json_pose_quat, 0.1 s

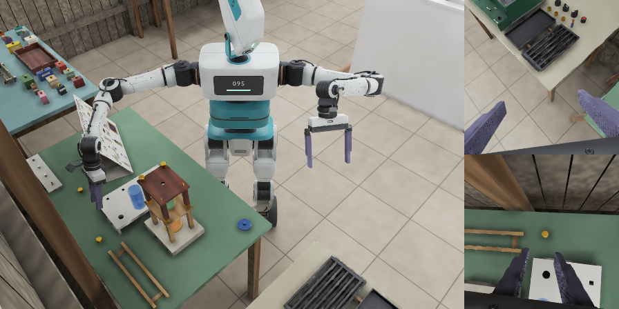R 537 -562 929, 29 -9 -95, -74 -65 -16, 44. L 490 331 1131, 49 9 -87, 17 -98 0, 128. Base. Camera 1415 47 2112, -70 -5 -72, -4 100 -3
{"right": {"position": [0.537, -0.562, 0.929], "rotation": [0.020, -0.896, 0.415, -0.155], "gripper": 0.044}, "left": {"position": [0.490, 0.331, 1.131], "rotation": [0.022, -0.962, -0.085, -0.258], "gripper": 0.128}, "base": [0.000, 0.000, 0.000]}

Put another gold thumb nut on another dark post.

{"right": {"position": [0.562, -0.578, 0.879], "rotation": [-0.002, -0.939, 0.288, -0.189], "gripper": 0.047}, "left": {"position": [0.491, 0.331, 1.130]}}
